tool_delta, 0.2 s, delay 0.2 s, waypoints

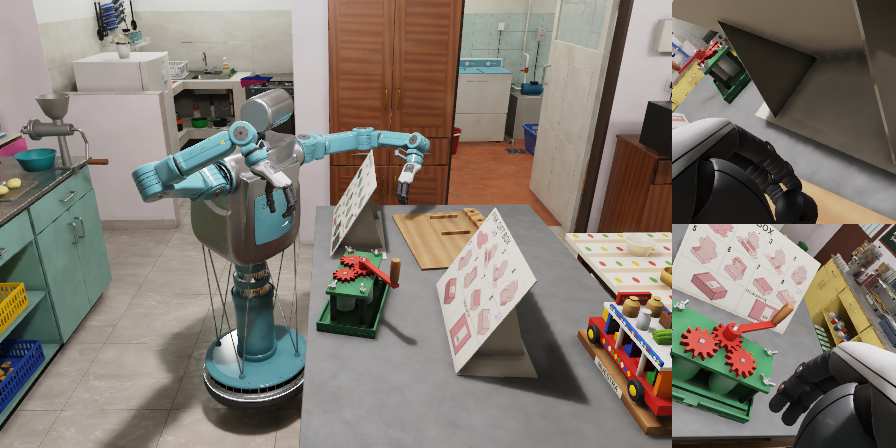R -155 558 1340, -1 100 0, 80 0 -59, 35, tips 15 22 125, 24 72 125, 6 71 125. L 261 757 1930, 0 100 0, 39 0 92, 23, tips 15 -27 124, 24 -65 125, 6 -66 125. Base. Camera 854, 0 41 91, 100 1 0

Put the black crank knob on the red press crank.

R500501500500500500501t500500500i501500500m500500500 L508468424500500468486t501486496i499508498m500508497 B500500500
